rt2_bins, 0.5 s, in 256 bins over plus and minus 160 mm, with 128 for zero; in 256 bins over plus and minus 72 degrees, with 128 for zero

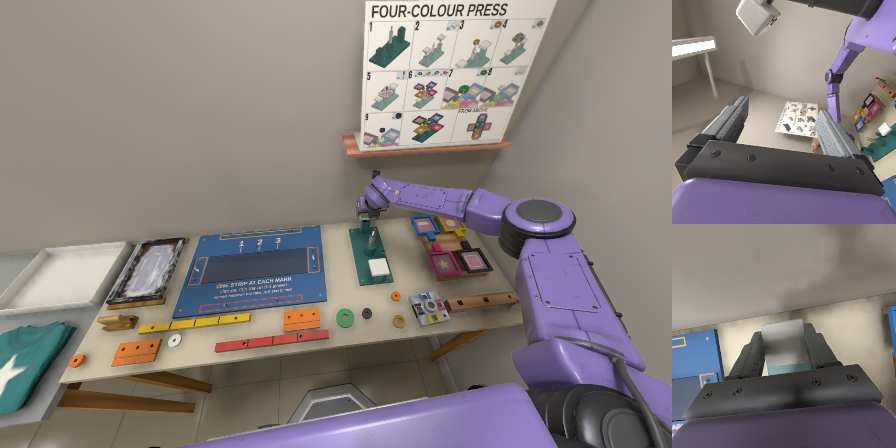R 685 -209 944, 49 -1 -87, -2 -100 0, 55. L 215 253 1434, 14 -97 20, 0 -20 -98, 94. Base. Head -8 49. Camera 127 -11 1540, 65 -10 -75, -15 -99 0

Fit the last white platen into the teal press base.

0 130 128 121 128 128 128 133 128 128 128 128 128 128 0 128 128 128 128 128
